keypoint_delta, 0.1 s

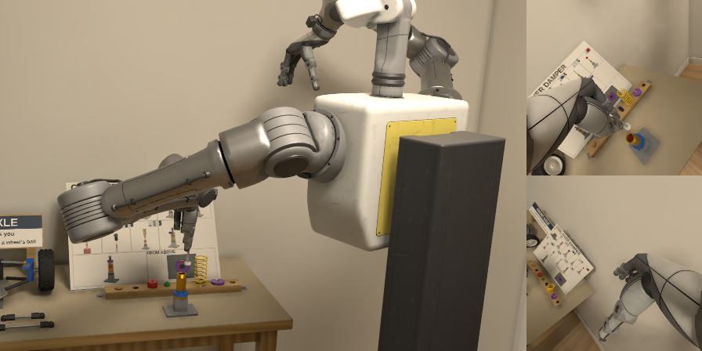R 102 150 1878, 0 100 0, -65 0 76, 104, tips 9 -10 133, 25 112 135, 7 113 135, -11 113 131. L -156 557 1702, 0 100 1, -4 1 -100, 0, tips 17 -40 134, 18 -58 136, 7 -47 74, -11 -45 66. Base. Camera 734, 1 21 98, 100 -6 0

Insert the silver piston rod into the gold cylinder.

R500500500500500499500500500t500500500 L486509483501499498501500498t501495498i501505498m500500500r500500500 B500500500
